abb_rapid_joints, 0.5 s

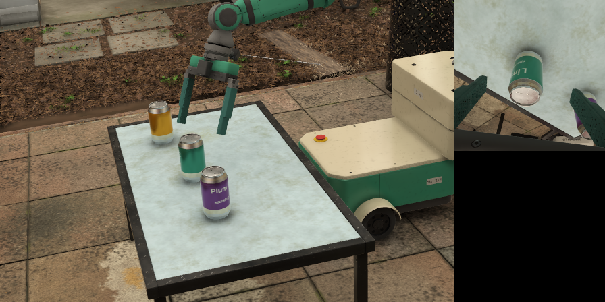R joints 78 -30 -80 88 -14 -61 -36, 532 330 538, 36 26 -89, -57 82 0, 128. Camera 809 1996 1261, -18 -88 -43, -97 24 -8
MoveAbsJ [78.2,-30.1,-79.7,88.5,-14.2,-61.4,-36.1], vmax, fine, tool0;
g_MoveTo 128.0;

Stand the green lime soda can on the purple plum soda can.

MoveAbsJ [93.8,-30.8,-89.0,69.5,-15.9,-49.4,-37.2], vmax, fine, tool0;
g_MoveTo 112.0;
